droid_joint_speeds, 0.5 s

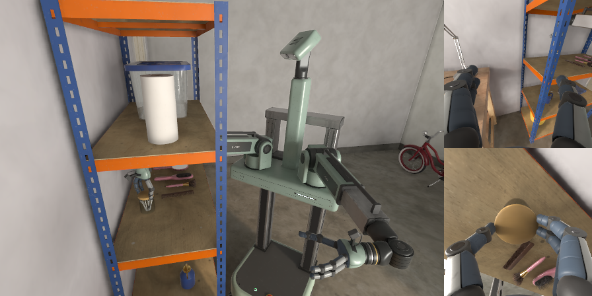R joints 29 99 226 -1 -99 66, 609 -480 99, 0 -2 -100, -9 -100 2, 66, tips 0 -45 145, 12 37 147, -12 38 146. L joints 36 86 141 85 -97 -7, 620 284 182, 48 -88 -7, -88 -48 -4, 126, tips 0 75 145, 12 -74 147, -12 -74 147. Torso joints 678. Camera 1206 369 733, -77 -52 -38, -56 83 0

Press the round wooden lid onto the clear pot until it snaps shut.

[0.00, -0.02, -0.001, 0.00, 0.02, 0.00, 0.60, 0.000, 0.000, 0.000, 0.000, 0.000, 0.000, 0.000, 0.000, 0.000, 0.00, 0.00, 0.000, 0.00, 0.00, 0.00, 0.00, 0.000, 0.000, 0.000, 0.000, 0.000, 0.000, 0.000, 0.000, 0.000, -0.001]
